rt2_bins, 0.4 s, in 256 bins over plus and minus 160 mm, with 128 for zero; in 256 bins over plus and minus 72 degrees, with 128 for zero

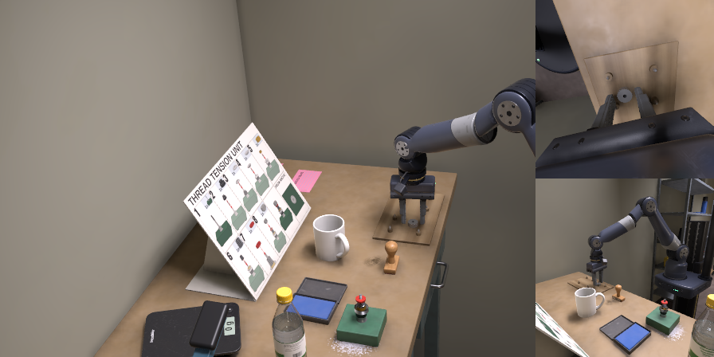R 571 -165 33, -1 0 -100, 96 27 -1, 38. Camera 19 1376 1103, 47 -73 -49, -87 -49 -10

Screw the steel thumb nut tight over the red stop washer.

0 128 128 124 128 128 128 168
